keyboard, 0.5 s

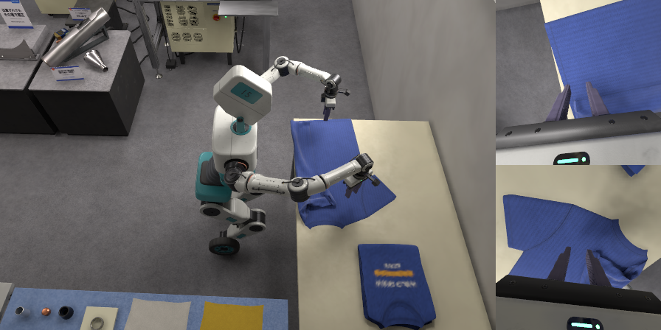R 466 1538 882, 0 100 0, -84 0 -54, 36. L 403 1544 1386, 0 100 1, -6 1 -100, 37. Base. Camera 2446, -2 83 56, 100 2 0

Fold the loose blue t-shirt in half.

B 124 -1 -0.8
